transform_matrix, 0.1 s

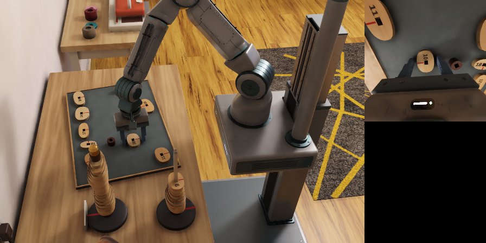R 496 68 23, 0 0 -100, 99 17 0, 60. Base. Camera 438 1070 1014, -9 -73 -67, -99 11 1
matrix: -0.168 0.986 0.002 0.496 0.986 0.168 0.004 0.068 0.004 0.003 -1.000 0.023; gripper: 0.060
base: 0.000 0.000 0.000

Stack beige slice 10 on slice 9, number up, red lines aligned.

matrix: -0.168 0.986 0.002 0.496 0.986 0.168 0.004 0.067 0.004 0.003 -1.000 0.023; gripper: 0.039
